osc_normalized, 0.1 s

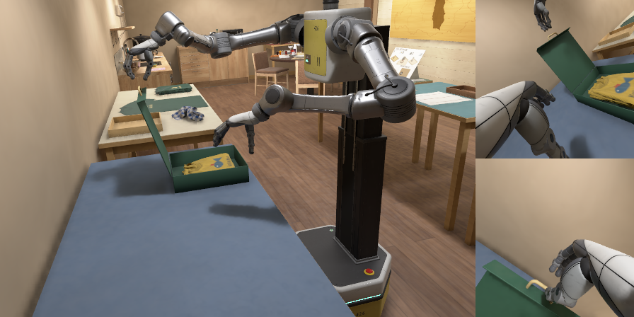R 849 -17 457, 19 0 -98, 98 -1 19, 30, tips 15 28 134, 25 74 135, 7 73 135, -11 74 131. L 557 302 232, 21 -17 -96, -87 41 -26, 104, tips 9 10 133, 25 -112 135, 6 -113 135, -11 -113 132. Base. Camera 806 1484 649, -20 -91 -36, -97 24 -7

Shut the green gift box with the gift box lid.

[0.000, 0.000, -0.014, 0.000, 0.000, 0.000, 0.43, 0.000, 0.000, 0.000, 0.000, 0.000, 0.000, 0.000, 0.000, 0.000, 0.000, 0.000, 0.000, 0.000, 0.000, 0.000, 0.000, 0.000, 0.000, -1.00, 0.000, 0.000, 0.000, 0.000, 0.000, 0.000, 0.000, 0.000, 0.000, 0.000, 0.000, 0.000, 0.000, 0.000, 0.000]
